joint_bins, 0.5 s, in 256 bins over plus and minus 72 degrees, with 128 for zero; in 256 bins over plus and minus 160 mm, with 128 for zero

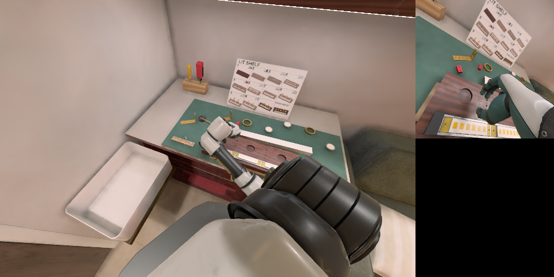R joints -3 19 112 -20 -98 73, 361 -420 105, 2 -4 -100, 27 -96 5, 29, tips 15 25 124, 24 69 125, 6 68 126, -10 40 66, -21 39 59. Torso joints 416. Base. Head -38 52. Camera 51 -51 711, 48 -38 -79, -61 -79 0

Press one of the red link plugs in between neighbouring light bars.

175 124 63 120 123 157 75 128 128 128 128 128 128 128 128 128 128 128 128 128 128 128 128 128 128 128 128 128
